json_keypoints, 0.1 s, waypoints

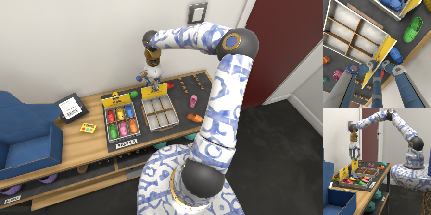R 538 6 120, -3 2 -100, 100 1 -3, 0, tips 0 -9 147, 5 4 147, -7 4 146. Base. Head -17 56. Camera 8 130 732, 53 -16 -83, -29 -96 0
{"arm": {"points": [542.4, 4.2, 240.2, 528.5, 6.1, 120.6, 548.5, 6.3, 120.0], "thumb": [0.0, -9.4, 147.0], "index": [4.8, 4.1, 146.6], "middle": [-6.7, 4.1, 146.2]}, "base": [0.0, 0.0, 0.000], "head": [-0.299, 0.978]}

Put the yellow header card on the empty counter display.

{"arm": {"points": [540.3, 4.7, 224.2, 526.6, 6.6, 104.6, 546.6, 6.9, 104.0], "thumb": [0.0, 2.8, 140.5], "index": [-8.2, -4.9, 137.6], "middle": [6.5, -4.1, 137.1]}, "base": [0.8, 0.1, 0.000], "head": [-0.297, 0.975]}
